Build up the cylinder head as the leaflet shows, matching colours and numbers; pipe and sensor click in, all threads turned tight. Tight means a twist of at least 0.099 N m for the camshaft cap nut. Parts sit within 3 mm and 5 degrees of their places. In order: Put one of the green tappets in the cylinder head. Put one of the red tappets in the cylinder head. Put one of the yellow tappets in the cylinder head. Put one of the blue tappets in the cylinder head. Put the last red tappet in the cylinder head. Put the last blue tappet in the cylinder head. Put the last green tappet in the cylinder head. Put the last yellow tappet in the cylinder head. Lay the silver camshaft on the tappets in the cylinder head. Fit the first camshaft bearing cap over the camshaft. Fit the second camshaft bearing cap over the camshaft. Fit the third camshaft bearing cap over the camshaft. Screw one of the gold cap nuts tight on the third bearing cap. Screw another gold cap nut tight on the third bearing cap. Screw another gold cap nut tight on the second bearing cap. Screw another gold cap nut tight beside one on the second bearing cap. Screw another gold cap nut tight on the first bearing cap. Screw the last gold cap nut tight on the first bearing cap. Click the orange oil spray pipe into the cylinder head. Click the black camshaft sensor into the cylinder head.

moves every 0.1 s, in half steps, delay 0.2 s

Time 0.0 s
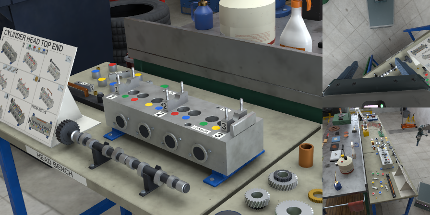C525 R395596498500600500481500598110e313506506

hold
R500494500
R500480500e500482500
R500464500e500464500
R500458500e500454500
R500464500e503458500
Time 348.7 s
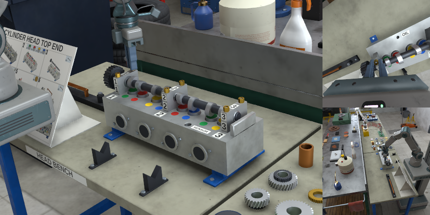C525 R468634602500600500538500408012e409510603

hold
hold
hold
R499502501500492500500
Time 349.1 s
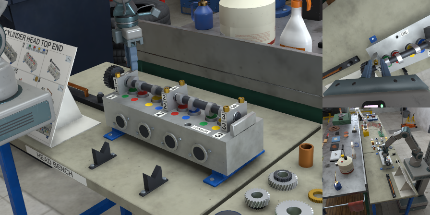C525 R468633602500600500537500407023e408509603

R499502501500452500500
R499500499500410500500
R500500497500388500500
R500500500501386501500
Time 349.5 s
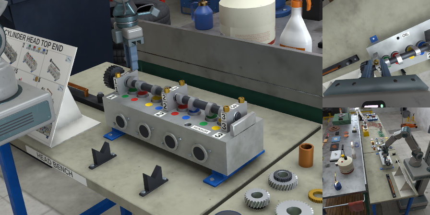C525 R468633602500600500550500413023e408509602

R499500501500384500500
R500498500500384500500
R500498500500384500500
R500500500500384500500
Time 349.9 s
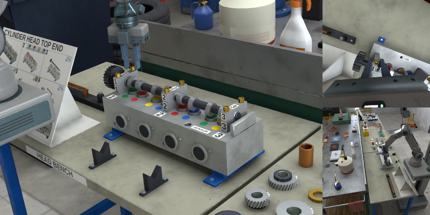C525 R468634602500600500597500477023e411507595

R500500500500384500500
R500500500500386500500
R500500500500386500500
R500500500500384500500
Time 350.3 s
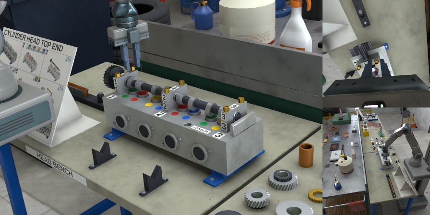C525 R467633602500600500582500557023e413506589

R500500500500384500500
R500500500500384500500e515500466
R500500500499384501500
R501500499499386501500
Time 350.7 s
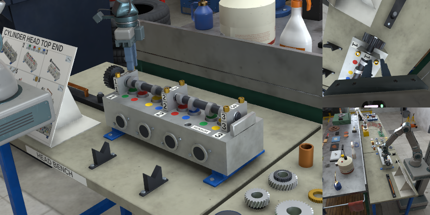C525 R467633602500600500513500599023e415506583

R500500500500386500500
R500500500500384500500
R499500499500384500500
R500500500500384500500
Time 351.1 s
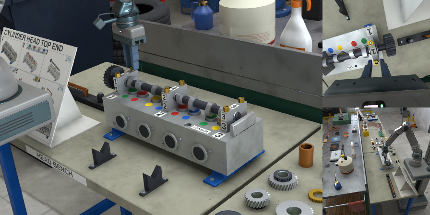C525 R468634602500600499435500576023e418506577

R500500500500384500500
R500500500500386500500
R500500500500386500500
R500500500500384500500
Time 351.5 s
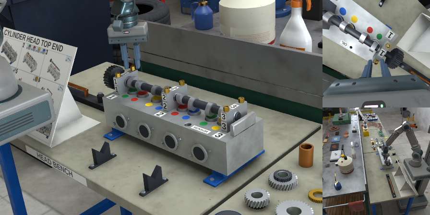C525 R467634602500600500400500502023e420507571

R500500500500384500500
R500500500500384500500e521514458
R500500500500384500500
R500500500500386500500
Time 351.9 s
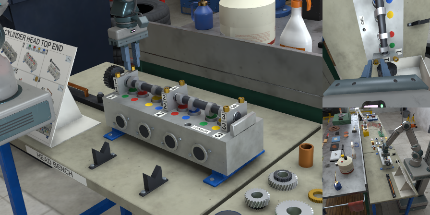C525 R467634602500600500424500435023e423509565

R499500499500386500500
R499500501500392500500
R500500500500430500500
hold
